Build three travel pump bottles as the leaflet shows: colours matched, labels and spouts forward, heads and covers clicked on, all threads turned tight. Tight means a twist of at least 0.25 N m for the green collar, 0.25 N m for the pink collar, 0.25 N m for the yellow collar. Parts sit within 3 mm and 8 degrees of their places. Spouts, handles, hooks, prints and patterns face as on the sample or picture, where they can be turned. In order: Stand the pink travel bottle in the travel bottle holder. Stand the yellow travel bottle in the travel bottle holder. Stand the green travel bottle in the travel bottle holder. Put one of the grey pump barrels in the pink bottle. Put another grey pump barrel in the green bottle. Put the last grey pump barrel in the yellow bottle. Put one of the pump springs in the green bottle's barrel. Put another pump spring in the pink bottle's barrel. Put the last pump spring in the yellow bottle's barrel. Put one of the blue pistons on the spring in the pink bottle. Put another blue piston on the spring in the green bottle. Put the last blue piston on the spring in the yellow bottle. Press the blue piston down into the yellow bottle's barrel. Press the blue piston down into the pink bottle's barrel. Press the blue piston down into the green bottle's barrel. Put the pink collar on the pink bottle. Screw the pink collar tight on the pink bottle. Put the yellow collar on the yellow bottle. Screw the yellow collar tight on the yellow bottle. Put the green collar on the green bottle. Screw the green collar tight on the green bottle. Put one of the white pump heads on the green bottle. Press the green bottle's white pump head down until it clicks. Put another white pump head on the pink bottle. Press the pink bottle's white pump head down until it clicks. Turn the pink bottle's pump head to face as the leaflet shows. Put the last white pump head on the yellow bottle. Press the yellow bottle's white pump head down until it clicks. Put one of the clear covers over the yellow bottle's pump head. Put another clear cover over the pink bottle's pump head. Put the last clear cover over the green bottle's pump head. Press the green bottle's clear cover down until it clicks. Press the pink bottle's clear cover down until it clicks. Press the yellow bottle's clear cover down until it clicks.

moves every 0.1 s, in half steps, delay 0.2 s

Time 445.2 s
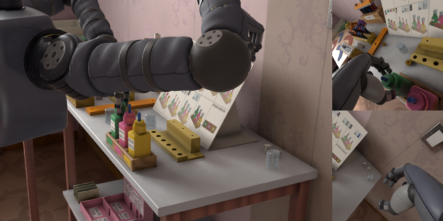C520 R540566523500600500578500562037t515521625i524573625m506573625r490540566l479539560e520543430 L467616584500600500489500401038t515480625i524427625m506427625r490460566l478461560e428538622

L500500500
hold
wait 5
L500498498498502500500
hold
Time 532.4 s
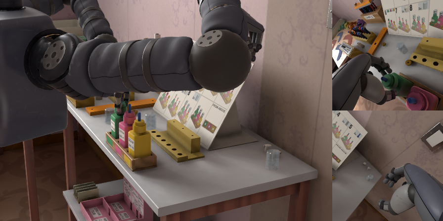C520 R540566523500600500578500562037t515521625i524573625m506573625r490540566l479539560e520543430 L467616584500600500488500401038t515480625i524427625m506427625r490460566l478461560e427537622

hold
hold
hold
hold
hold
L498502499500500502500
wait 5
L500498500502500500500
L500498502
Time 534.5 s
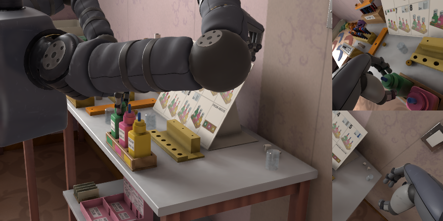C520 R540566523500600500578500562037t515521625i524573625m506573625r490540566l479539560e520543430 L467616584500600501489501401038t515480625i524427625m506427625r490460566l478461560e428537622

L500500498
hold
hold
hold
hold
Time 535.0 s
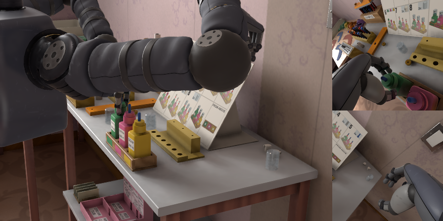C520 R540566523500600500578500562037t515521625i524573625m506573625r490540566l479539560e520543430 L467616584500600500489500401038t515480625i524427625m506427625r490460566l478461560e428537622

hold
hold
L500500502
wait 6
L498500500502500501500
hold
hold
L500498500
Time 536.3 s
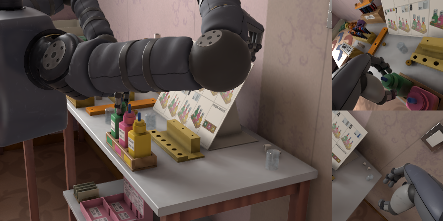C520 R540566523500600500578500562037t515521625i524573625m506573625r490540566l479539560e520543430 L467616584500600501488501401038t515480625i524427625m506427625r490460566l478461560e428537622

hold
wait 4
L500500498498500499500
L500502498
hold
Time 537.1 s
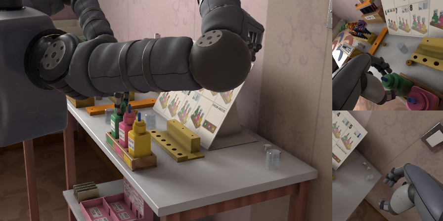C520 R540566523500600500578500562037t515521625i524573625m506573625r490540566l479539560e520543430 L467616584500600501489501401038t515480625i524427625m506427625r490460566l478461560e428537622

hold
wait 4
L499498502
hold
hold
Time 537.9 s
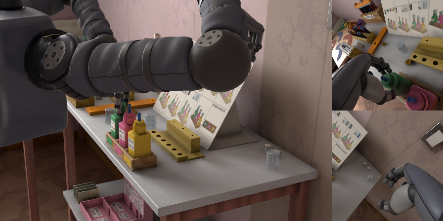C520 R540566523500600500578500562037t515521625i524573625m506573625r490540566l479539560e520543430 L467616584500600500489500401038t515480625i524427625m506427625r490460566l478461560e427538622

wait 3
L500500500502500501500
L502500500
hold
hold
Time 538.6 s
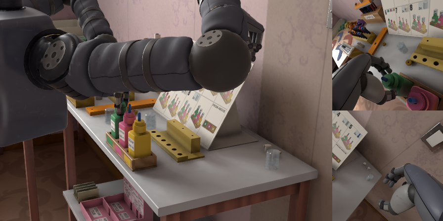C520 R540566523500600500578500562037t515521625i524573625m506573625r490540566l479539560e520543430 L467616584500600500489500401038t515480625i524427625m506427625r490460566l478461560e428537622

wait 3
L498500499
L498500499498500499500
hold
hold
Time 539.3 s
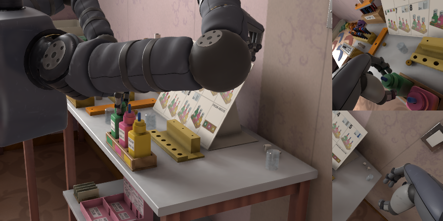C520 R540566523500600500578500562037t515521625i524573625m506573625r490540566l479539560e520543430 L467616584500600501488501401038t515480625i524427625m506427625r490460566l478461560e428537622

hold
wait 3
L500502502
hold
hold
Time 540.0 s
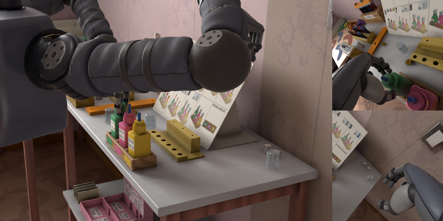C520 R540566523500600500578500562037t515521625i524573625m506573625r490540566l479539560e520543430 L467616584500600500488500401038t515480625i524427625m506427625r490460566l478461560e428538622

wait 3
L498498500
L498496500502500501500
L500498498
L500500498500500500500
L500500500
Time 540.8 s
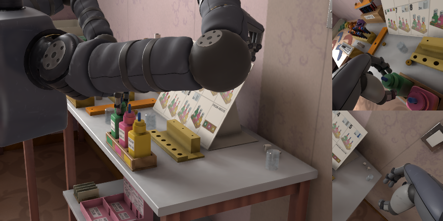C520 R540566523500600500578500562037t515521625i524573625m506573625r490540566l479539560e520543430 L467616584500600500489500401038t515480625i524427625m506427625r490460566l478461560e428537622

hold
hold
hold
hold
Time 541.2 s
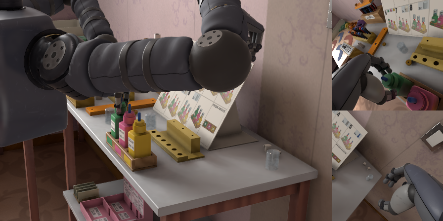C520 R540566523500600500578500562037t515521625i524573625m506573625r490540566l479539560e520543430 L467616584500600500489500401038t515480625i524427625m506427625r490460566l478461560e428538622

hold
L500500502
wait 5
L500502498
hold
L500500500500500498500
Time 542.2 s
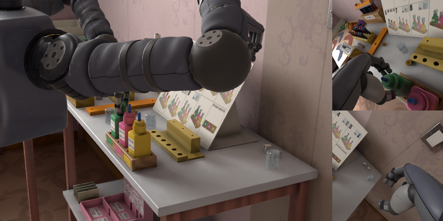C520 R540566523500600500578500562037t515521625i524573625m506573625r490540566l479539560e520543430 L467616584500600500489500401038t515480625i524427625m506427625r490460566l478461560e428538622

L500500500
hold
hold
hold
hold
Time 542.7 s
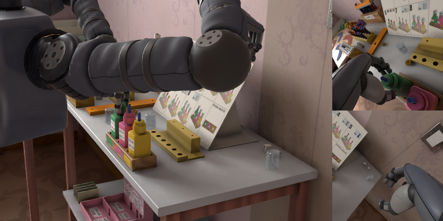C520 R540566523500600500578500562037t515521625i524573625m506573625r490540566l479539560e520543430 L467616584501600500488500401038t515480625i524427625m506427625r490460566l478461560e428538622

L498500500499500502500
L498498500
hold
hold
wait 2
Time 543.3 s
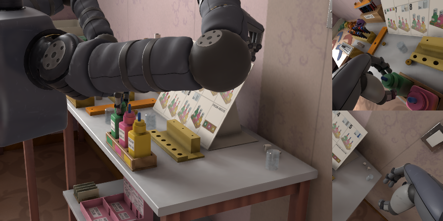C520 R540566523500600500578500562037t515521625i524573625m506573625r490540566l479539560e520543430 L467616584500600499489499401038t515480625i524427625m506427625r490460566l478461560e427538622

hold
L500500500502500500500
hold
hold
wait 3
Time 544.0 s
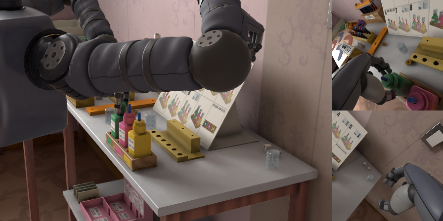C520 R540566523500600500578500562037t515521625i524573625m506573625r490540566l479539560e520543430 L467616584500600500489500401038t515480625i524427625m506427625r490460566l478461560e428538622

L500500500
hold
hold
hold
hold
hold
L500500500500500498500
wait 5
L498500500500500502500
hold
hold
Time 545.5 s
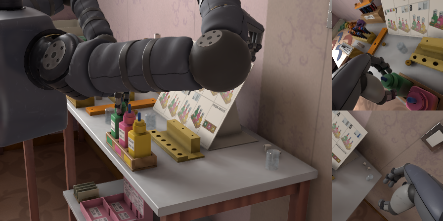C520 R540566523500600500578500562037t515521625i524573625m506573625r490540566l479539560e520543430 L467616584501600500488500401038t515480625i524427625m506427625r490460566l478461560e428538622

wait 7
L502498500
L502498500500498498500
hold
hold
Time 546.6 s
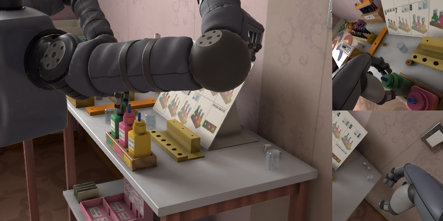C520 R540566523500600500578500562037t515521625i524573625m506573625r490540566l479539560e520543430 L467616584500600500489500401038t515480625i524427625m506427625r490460566l478461560e428538622

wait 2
L499502502500502500500
hold
L498500500499502502500
hold
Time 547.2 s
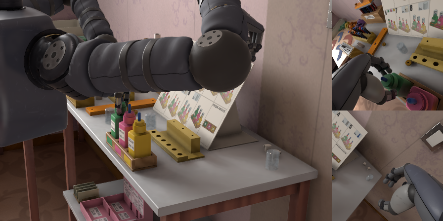C520 R540566523500600500578500562037t515521625i524573625m506573625r490540566l479539560e520543430 L467616584501600500489500401038t515480625i524427625m506427625r490460566l478461560e428538622

L500500500500500500500
hold
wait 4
L500500498502500500500
hold
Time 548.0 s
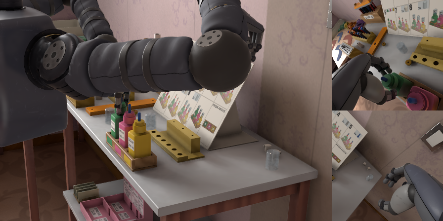C520 R540566523500600500578500562037t515521625i524573625m506573625r490540566l479539560e520543430 L467616584500600500488500401038t515480625i524427625m506427625r490460566l478461560e427538622

hold
hold
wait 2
L500498500500498500500
L500498502498498500500
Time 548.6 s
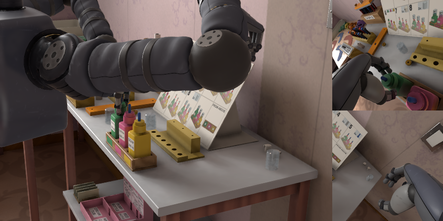C520 R540566523500600500578500562037t515521625i524573625m506573625r490540566l479539560e520543430 L467616584500600501488501401038t515480625i524427625m506427625r490460566l478461560e428538622

hold
L500500500
hold
hold
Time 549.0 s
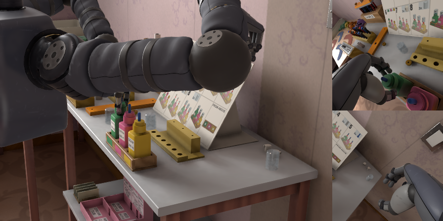C520 R540566523500600500578500562037t515521625i524573625m506573625r490540566l479539560e520543430 L467616584500600500489500401038t515480625i524427625m506427625r490460566l478461560e427538622

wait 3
L498500499501500498500
hold
L500500500
hold
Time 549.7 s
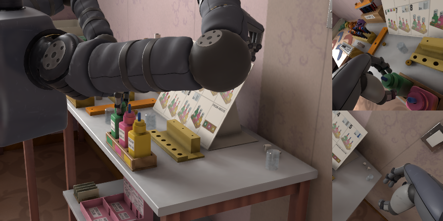C520 R540566523500600500578500562037t515521625i524573625m506573625r490540566l479539560e520543430 L467616584501600500489500401038t515480625i524427625m506427625r490460566l478461560e428538622

hold
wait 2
L500500500499502502500
hold
hold
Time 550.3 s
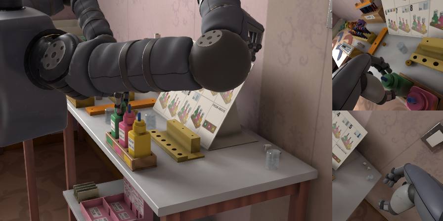C520 R540566523500600500578500562037t515521625i524573625m506573625r490540566l479539560e520543430 L467616584501600500489500401038t515480625i524427625m506427625r490460566l478461560e428538622

hold
hold
hold
L499500502
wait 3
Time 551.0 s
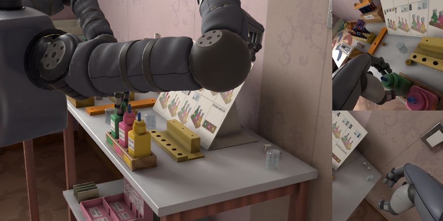C520 R540566523500600500578500562037t515521625i524573625m506573625r490540566l479539560e520543430 L467616584500600500488500401038t515480625i524427625m506427625r490460566l478461560e427538622

hold
hold
L500500498
L500498498502498500500
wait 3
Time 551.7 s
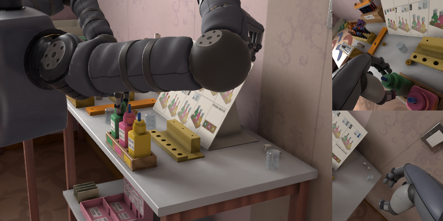C520 R540566523500600500578500562037t515521625i524573625m506573625r490540566l479539560e520543430 L467616584500600500489500401038t515480625i524427625m506427625r490460566l478461560e428538622

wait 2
L500502500
L500502500498502500500
hold
L500500500
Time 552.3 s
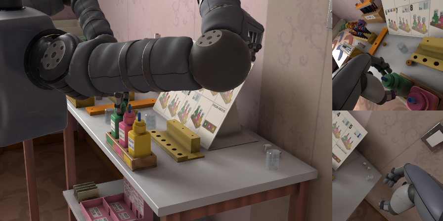C520 R540566523500600500578500562037t515521625i524573625m506573625r490540566l479539560e520543430 L467616584500600501489501401038t515480625i524427625m506427625r490460566l478461560e428538622

hold
hold
hold
hold
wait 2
